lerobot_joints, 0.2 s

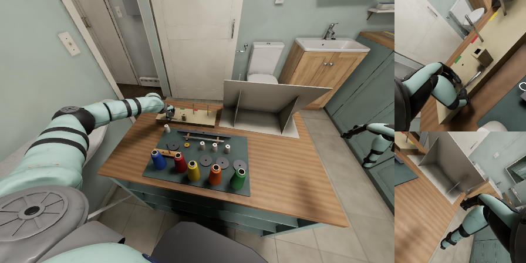R joints 101 95 -92 123 -121 60 -146, 488 -291 233, 0 0 -100, 99 15 0, 81, tips 13 -10 103, 18 89 104, 3 90 105. L joints 64 68 -72 73 76 -43 49, 624 406 35, 0 0 -100, -100 -9 0, 8, tips 15 -24 90, 15 -54 91, 5 -36 63. Torso joints 236. Base. Camera 141 31 559, 61 27 -74, 36 -93 -5
{"right_j1.pos": 101.3, "right_j2.pos": 95.0, "right_j3.pos": -91.6, "right_j4.pos": 122.9, "right_j5.pos": -120.8, "right_j6.pos": 60.2, "right_j7.pos": -146.2, "right_grip.pos": 100, "right_thumb_x.pos": 12.7, "right_thumb_y.pos": -10.4, "right_thumb_z.pos": 103.3, "right_index_x.pos": 17.8, "right_index_y.pos": 89.0, "right_index_z.pos": 104.3, "right_middle_x.pos": 3.4, "right_middle_y.pos": 89.6, "right_middle_z.pos": 105.3, "left_j1.pos": 63.6, "left_j2.pos": 67.6, "left_j3.pos": -72.0, "left_j4.pos": 72.7, "left_j5.pos": 76.4, "left_j6.pos": -42.9, "left_j7.pos": 49.4, "left_grip.pos": 10, "left_thumb_x.pos": 14.7, "left_thumb_y.pos": -24.4, "left_thumb_z.pos": 90.1, "left_index_x.pos": 14.8, "left_index_y.pos": -54.0, "left_index_z.pos": 91.3, "left_middle_x.pos": 5.3, "left_middle_y.pos": -36.4, "left_middle_z.pos": 62.7, "t1.pos": 236.0, "forward.pos": 0.0, "left.pos": 0.0, "turn_left.pos": 0.0}

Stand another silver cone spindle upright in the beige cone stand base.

{"right_j1.pos": 101.3, "right_j2.pos": 95.0, "right_j3.pos": -91.6, "right_j4.pos": 122.9, "right_j5.pos": -120.8, "right_j6.pos": 60.2, "right_j7.pos": -146.2, "right_grip.pos": 100, "right_thumb_x.pos": 12.6, "right_thumb_y.pos": -10.3, "right_thumb_z.pos": 103.3, "right_index_x.pos": 17.8, "right_index_y.pos": 89.0, "right_index_z.pos": 104.3, "right_middle_x.pos": 3.4, "right_middle_y.pos": 89.6, "right_middle_z.pos": 105.3, "left_j1.pos": 63.0, "left_j2.pos": 66.7, "left_j3.pos": -72.0, "left_j4.pos": 71.7, "left_j5.pos": 75.5, "left_j6.pos": -41.9, "left_j7.pos": 49.3, "left_grip.pos": 11, "left_thumb_x.pos": 14.9, "left_thumb_y.pos": -24.4, "left_thumb_z.pos": 90.1, "left_index_x.pos": 14.7, "left_index_y.pos": -53.9, "left_index_z.pos": 91.4, "left_middle_x.pos": 5.2, "left_middle_y.pos": -35.8, "left_middle_z.pos": 62.4, "t1.pos": 236.0, "forward.pos": 0.1, "left.pos": 0.0, "turn_left.pos": 0.0}
